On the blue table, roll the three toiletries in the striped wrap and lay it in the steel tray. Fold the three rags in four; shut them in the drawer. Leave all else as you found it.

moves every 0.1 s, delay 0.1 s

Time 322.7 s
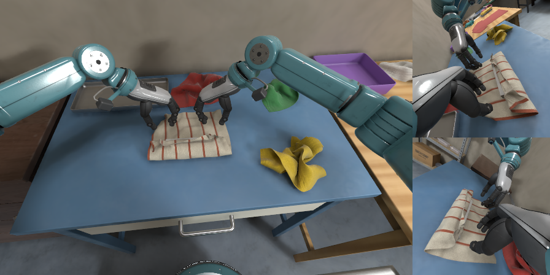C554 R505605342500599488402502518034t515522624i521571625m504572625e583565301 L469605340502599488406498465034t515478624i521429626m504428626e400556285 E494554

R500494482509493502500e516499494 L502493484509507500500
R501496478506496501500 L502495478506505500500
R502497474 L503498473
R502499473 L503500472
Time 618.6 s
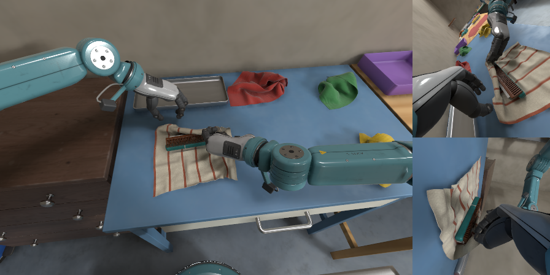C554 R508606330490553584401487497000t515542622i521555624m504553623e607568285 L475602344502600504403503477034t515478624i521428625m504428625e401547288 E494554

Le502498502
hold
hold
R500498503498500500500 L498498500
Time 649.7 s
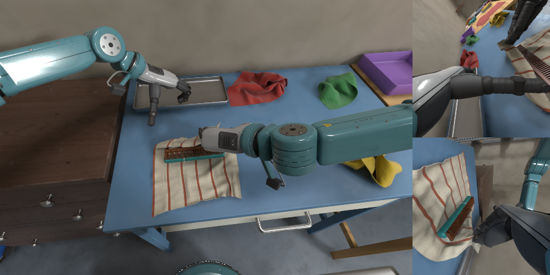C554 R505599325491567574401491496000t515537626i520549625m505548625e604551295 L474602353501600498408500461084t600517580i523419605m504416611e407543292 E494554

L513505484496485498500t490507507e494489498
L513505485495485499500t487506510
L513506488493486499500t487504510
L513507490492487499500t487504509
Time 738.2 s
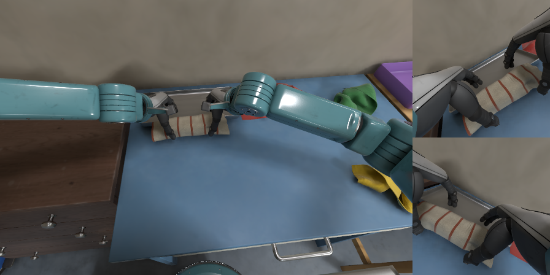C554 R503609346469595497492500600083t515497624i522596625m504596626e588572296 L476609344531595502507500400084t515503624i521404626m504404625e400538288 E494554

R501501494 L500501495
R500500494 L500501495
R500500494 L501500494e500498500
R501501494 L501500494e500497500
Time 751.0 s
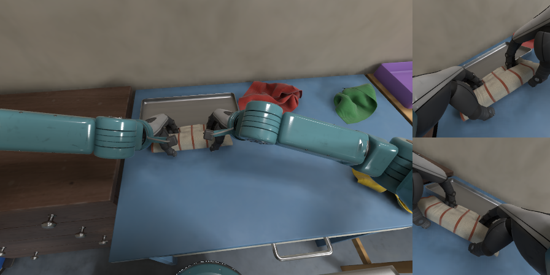C554 R505613331470595496493502600051t515518624i521583626m505585625e592578290 L477613328531595503508500400052t515484624i521416626m504417625e396545285 E494554

R500503498i499500500
Rm499497500
R500503498
Li500501500
L501501500500501500500
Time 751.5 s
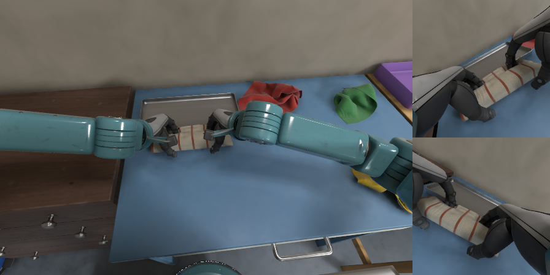C554 R504613331470595496492502600058t515511625i521584626m504585625e592578290 L477613328531595503508500400058t515489624i521416625m504417625e397545285 E494554

R500503498m499496501
hold
Ri500499499
Rm499495500 Lm500499501
Rm499495499
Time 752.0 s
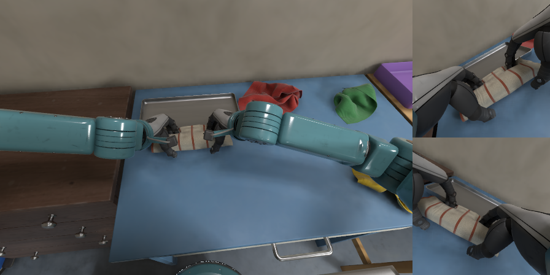C554 R504613331470595496492502600058t515511625i521584625m504584626e592578290 L477613328531595503507500400058t515489624i521416625m504417625e397545285 E494554

hold
Ri501499500 Li500502500m500499500
Rt500502500i501496501m500498500 Lt500497500i500503500m500503500
R500504498t500505500i500494501m500499500 Lt500495500i500505500m500505500
R500504499 L500501501t500495500i500505500m500506500
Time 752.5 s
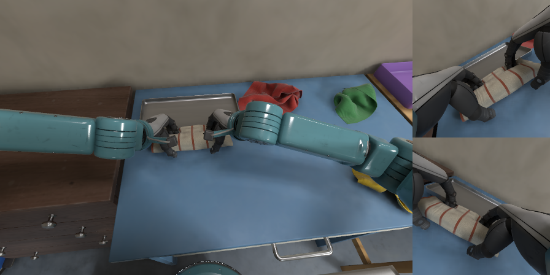C554 R504613331470595496492502600056t515511625i522582625m504584625e592578290 L477613328531595503507501400055t515488624i521417626m504418626e397545285 E494554

R500505500t500504500m500499500 L500502501t500496500i500505500m500506500
Rt500504500i500495500m500501500 L500502501t500496500i500505500m500506499
R500505500t500504500m500501500 L500502501t500496500i500505500m500506499
R499506500t500504500i500495500 L500502501t500496500i500505500m500506500
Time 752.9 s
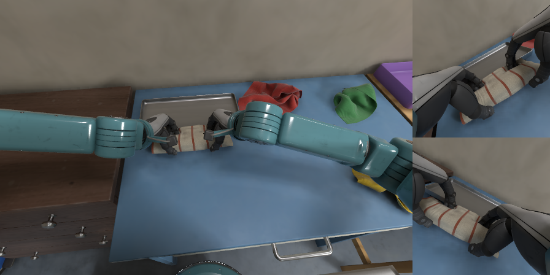C554 R505613331469595496493501600049t515517625i521580626m505582625e592578290 L477614329531595503507501400045t515483624i521421626m504424626e397545286 E494554

R499506501t500504500i500494500 L500503501t500496500i500506500m500505500
Rt500504500i500494500 L500503501t500496500m500506500
R499507501t500504500i500493500 L499503501i500506499m500507499
Rt500504500i500493500 L499504501t500495500i500507499m500502499
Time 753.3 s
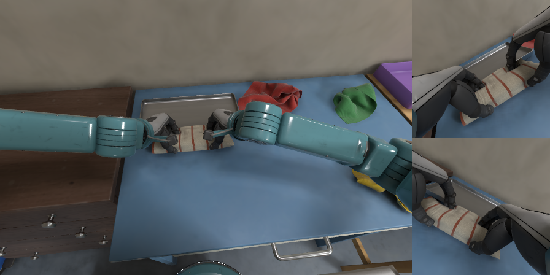C554 R504613332469595497493501600042t515521625i522576626m505580624e591579290 L477614330531595503507501400041t515481625i522424626m504427626e397545286 E494554

R500507501t500504500i500492499 Lt500499500
Rt500501499i499495499m499501501
Rt500506499i499492499m499499501 Lt500496499i499502500
Rt501511498i499490498m499498501 Lt500491498i499504499m500503499
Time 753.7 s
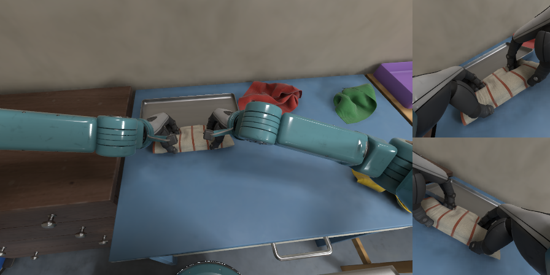C554 R504613332469595497493500600040t515521625i521574626m505578624e592579290 L477614330531595503507501400040t516482625i522426625m504427626e397545286 E494554

Lt500488498i499506499m500505499
Lm500505499
Ri500489498
hold
R500506499t501510498
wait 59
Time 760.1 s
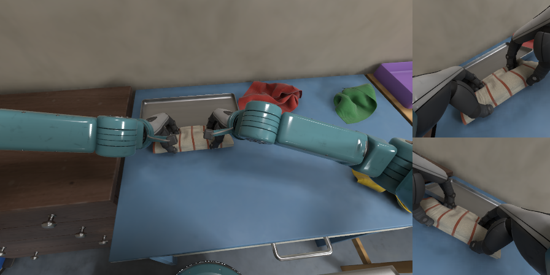C554 R504614332469595497493501600038t515522624i522574626m504576625e591579290 L477614330531595503507501400039t515480624i521426625m504427626e397545286 E494554

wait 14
R500505499 L500502500
R500504499 L500501500
R500503500 L500500501
R500501500 L499498501
R500499500 L499497501
R500498500 L500496501i500505499
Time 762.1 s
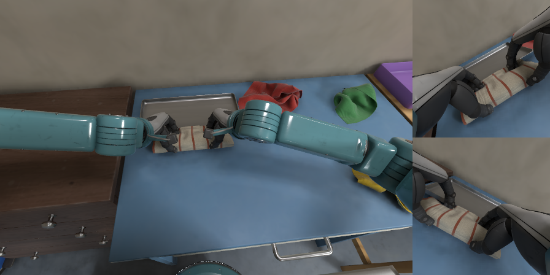C554 R504613332469595496493502600038t515522624i522574626m504576625e591578290 L477613330531595503507500400037t515480624i521427625m504427626e397545286 E494554

R500496501 L500494501e502491502
R500494501 L500493501e501492501
R500494502t500510498m500499499 L500493502
R499493502t500508499i499493499 L499494502t500492499i500504500m500505499
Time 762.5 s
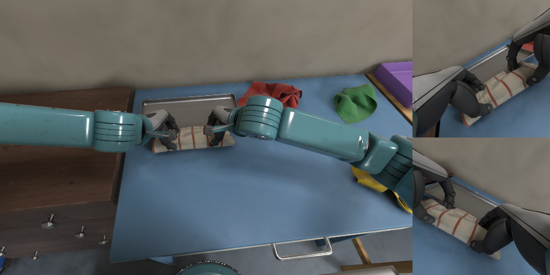C554 R504612332470595495493503600035t516524624i522571626m504577625e591577291 L477611330531595502507500400033t515477624i521430625m504428625e397542286 E494554

R499492502t500504499i499495499m501500500 L499493502t500492499
R500492501i500496499 L500492502t500495499i500502500m500504499
R500492501i500495499 L500492502t500496500
R500492502m500499500 L500493502
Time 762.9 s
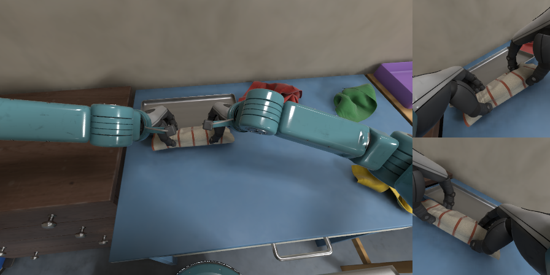C554 R504609333470595495493503600035t516524624i521570626m505578625e591576292 L477608331531595502507500400032t515476624i521430625m504429626e396541286 E494554

R500494501t500505500 L500495501t500496499
R500496501t500506499i500494499 L500496501
Rt500507499 Lm500504499
R500499500t500508499i500493499m500498500 L500499500
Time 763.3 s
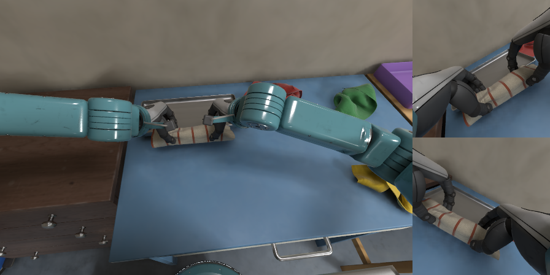C554 R504606334470595495493503600034t516524624i521570626m505577625e591575292 L477606331531595502507500400032t515477624i521430625m504429626e396539286 E494554

Rt500509498i499492498
hold
Rt500509498i500491498m500498499
hold
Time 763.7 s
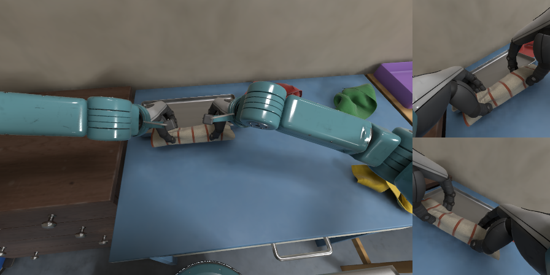C554 R504606334470595495493503600033t515525624i521570626m505576625e590575293 L477605332531595502507500400032t515477624i521430625m504430626e396539286 E494554

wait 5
R500499500 L499499500
R500498501 L499498500
R499497501 L500497501
R500496502501500500500 L500496502
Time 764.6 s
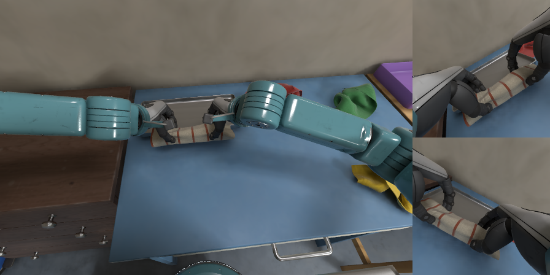C554 R504605334470595495493503600033t515525624i522570626m505576625e590575293 L477605332531595502507500400030t515476624i521431625m504431625e396539285 E494554

R500495502t501509498 L500496502
R500495502 L500496502
R499495501501499501500 L499496501500499500500
R499496501i499491498 L499496501
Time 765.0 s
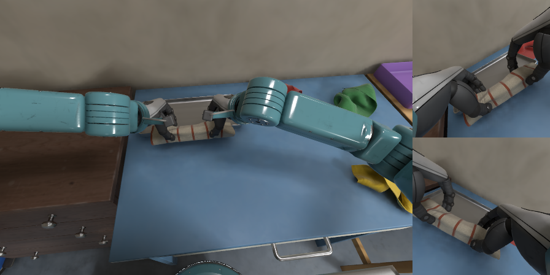C554 R504604335470595496493502600033t515525624i522570626m505576624e590574293 L477603332531595502507500400030t515476624i521431625m504431625e396538285 E494554

R500496502e501495503 L500496501
R500495502501500500500 L500496502
R500496501 L500497501
R500498501t500504499m500499500 L500498501
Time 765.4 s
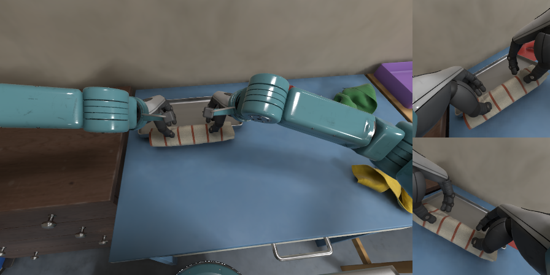C554 R504602335469595497492501600022t516532623i521563624m505575624e591573294 L477602333531595503508500400026t515474624i521431625m504433625e396537285 E494554

Rt500502500i500499500m500498500 Lt500498500i500501500m500501500
Rt499497502i500500502m499497501 L500500500t500501501m500501501
Rt499498502m499497501 Lt500499501i500503501m500504501
Rt499499502i500498501m500496501 Lt500497501
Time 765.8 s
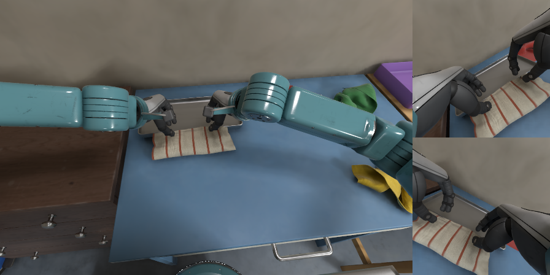C554 R504601336469595497492501600020t516532624i521562625m504573625e590573294 L477601333531595502508500400025t515473624i521432625m504434625e396537285 E494554

Rt500503500i500494500m500495500 L500500500t500496500i500504500m500505500
Rt500504500i500494500m500495500 Lt500495500i500506500m500506500
Rt500505500i500494500m500495500 Lt500495500i500506500m500506500
Ri500494500m500495500 Lt500496500i500506500m500506500
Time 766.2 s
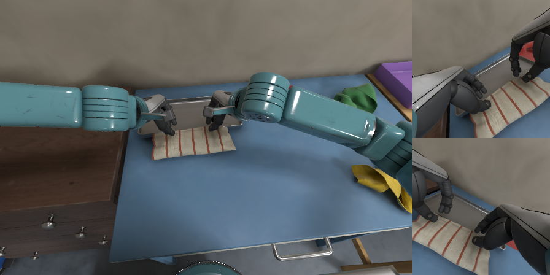C554 R504601336469595497492501600012t515535624i521557626m504567625e590573294 L477601333531595502508500400014t515468624i521438626m504441626e396537285 E494554

Rt500504500i500494500m500495500 Lt500495500i500506500m500506500
Rt500505500m500495500 Lt500495500i500506500m500506500
Rt500503500i500499499m500494500 Lt500495500i500506500
R500500501501498500500t500492500i500506499m500501500 Lt500495500i500506500
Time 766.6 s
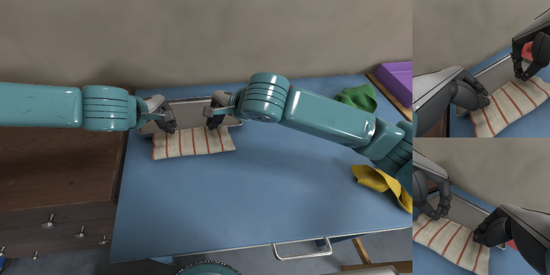C554 R504601336469595497492501600001t515539625i521550626m504561625e590573294 L477601333531595502508500400001t515463625i521445626m504448626e396537285 E494554

R500500503502495501500t500487500i500513500m500508500 Lt500495500
R501500506504490501500t500485500i500520500m500512500 Lt500497499i500505498m500502499
R501500508506486501500i500516500 Lt500494498i500505498
R502500509506484501500 Lt500496498i500502499m500501499
